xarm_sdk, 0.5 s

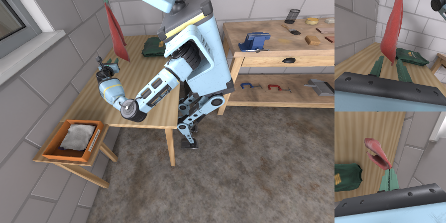R 562 -188 1286, 42 0 -91, 82 43 38, 1. L 545 21 1007, 9 -99 -4, -100 -9 -1, 37. Base. Camera 55 823 1481, 13 -62 -77, -99 -11 -8
right.set_servo_cartesian([562.4, -187.7, 1286.2, 157.5, 10.5, 113.6])
right.set_gripper_position(11)
left.set_servo_cartesian([544.7, 21.3, 1006.9, -172.1, -87.9, -92.5])
left.set_gripper_position(284)
base.move(0.0, 0.0, 0.0)

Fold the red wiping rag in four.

right.set_servo_cartesian([562.4, -187.3, 1286.2, 156.0, 6.4, 103.6])
right.set_gripper_position(0)
left.set_servo_cartesian([544.7, 21.4, 1007.0, -171.9, -87.9, -92.7])
base.move(-0.1, 0.1, 0.0)
